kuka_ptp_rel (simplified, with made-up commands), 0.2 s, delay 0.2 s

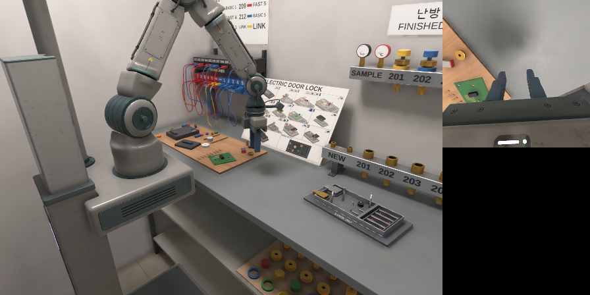R joints -9 29 -29 125 26 32 -12, 450 -110 110, 0 0 -100, -46 -89 0, 35. Torso joints 544. Base. Camera -220 -750 511, 57 72 -40, 77 -64 -5

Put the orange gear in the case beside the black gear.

PTP_REL {A1 -7.05, A2 -1.03, A3 0.28, A4 2.06, A5 -0.21, A6 -1.27, A7 7.04}
